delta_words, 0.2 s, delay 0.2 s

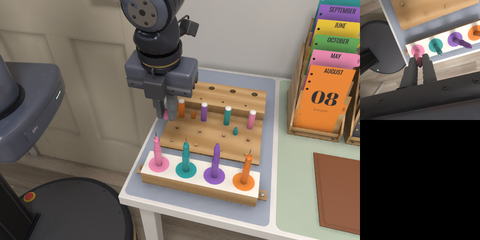R -31 363 408, 2 99 11, 96 1 -29, 12. Base. Camera 537, -1 69 73, 100 2 0

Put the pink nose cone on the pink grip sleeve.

R left 22 down 19 near 11 tipaway 1 ccw 9 close 2 B500500500
